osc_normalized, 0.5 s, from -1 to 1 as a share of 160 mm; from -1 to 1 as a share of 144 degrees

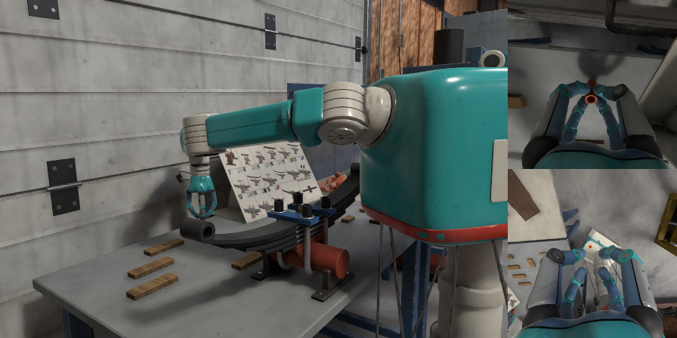R 369 -372 263, -1 0 -100, -98 20 1, 30, tips 0 -22 123, 22 0 123, 0 22 123, -22 0 123. L 527 508 40, 0 0 -100, 100 -4 0, 12, tips 0 11 123, 13 0 123, 0 -15 123, -13 0 123. Base. Camera -637 609 381, 96 -22 -17, -23 -97 -3

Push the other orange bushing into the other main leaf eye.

[0.000, 0.000, 0.000, 0.000, 0.000, 0.000, 0.52, 0.000, 0.000, 0.000, 0.000, 0.000, 0.000, 0.000, 0.000, 0.000, 0.000, 0.000, 0.000, -0.083, -0.169, 0.402, 0.000, 0.000, 0.063, 1.00, 0.000, 0.000, 0.000, 0.000, 0.000, 0.000, 0.000, 0.000, 0.000, 0.000, 0.000, 0.000, 0.000, 0.000, 0.000]
